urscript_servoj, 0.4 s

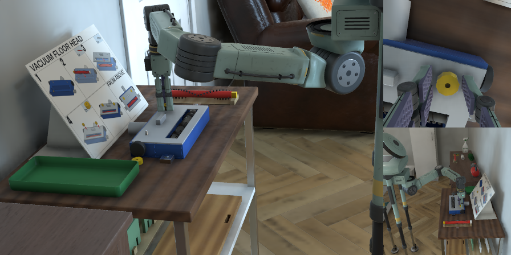R joints -42 104 85 104 -104 -92 -77, 704 -98 70, 0 0 -100, 24 -97 0, 36. Torso joints 549. Base. Camera 123 1524 696, 28 -88 -38, -96 -27 -8
servoj([-0.7286, 1.8072, 1.4757, 1.8120, -1.8204, -1.6074, -1.3426])
rq_move(178)
set_torso([0.549])
set_base([0.000, 0.000, 0.0000])

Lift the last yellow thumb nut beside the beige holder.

servoj([-0.7253, 1.7426, 1.4264, 1.8163, -1.7705, -1.6641, -0.4906])
set_base([0.000, 0.000, 0.0001])
